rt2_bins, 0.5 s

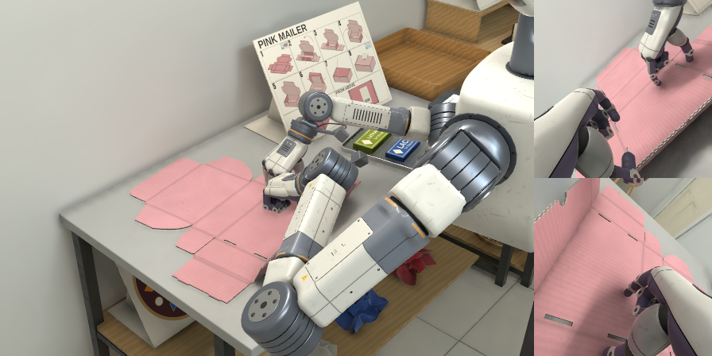R 545 -32 16, 2 0 -100, 18 98 1, 51, tips 11 1 124, 13 91 125, 6 44 73, -10 41 65, -21 39 59. L 434 122 96, 15 -3 -99, -96 21 -15, 29, tips 16 -17 107, 16 -77 108, 6 -44 75, -10 -40 66, -21 -39 60. Base. Camera -240 1121 967, 49 -68 -54, -81 -59 0

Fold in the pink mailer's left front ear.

0 128 128 128 128 128 128 118 128 128 128 128 128 128 128 128 128 128 128 128 128 128 128 123 163 137 129 129 60 178 128 128 128 128 128 128 128 128 128 128 128 128 128 128 128 128 128 128
